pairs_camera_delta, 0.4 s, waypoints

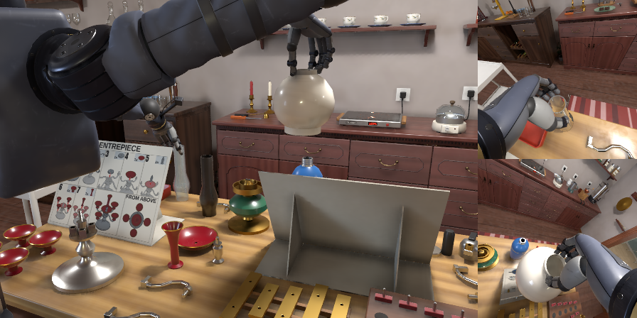R 153 -212 902, -1 94 35, 78 -21 59, 49, tips 15 12 124, 21 76 125, 4 77 125, -12 69 121, -28 73 109. L -219 -37 1423, 44 83 35, 23 27 -93, 54, tips 15 -14 125, 21 -83 126, 4 -83 125, -12 -82 122, -28 -84 109. Base. Camera 571, -2 -96 -29

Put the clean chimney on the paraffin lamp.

R: position x=+0 y=-1 z=+0 rotation rx=+0.1 ry=+0.0 rz=+0.0 grip=-15 thumb thumb_x=+1 thumb_y=+27 thumb_z=-5 index index_x=-1 index_y=-16 index_z=-3 middle middle_x=+1 middle_y=-11 middle_z=-3 ring ring_x=-1 ring_y=-1 ring_z=+0 little little_x=+0 little_y=+0 little_z=+0 | L: position x=+0 y=+6 z=+2 grip=-3 thumb thumb_x=+0 thumb_y=-3 thumb_z=+0 index index_x=+0 index_y=+5 index_z=+0 middle middle_x=+0 middle_y=+6 middle_z=+0 ring ring_x=+0 ring_y=+4 ring_z=+0 little little_x=+0 little_y=+4 little_z=+0 | base forward=+0 left=+0 turn_left=+0.0
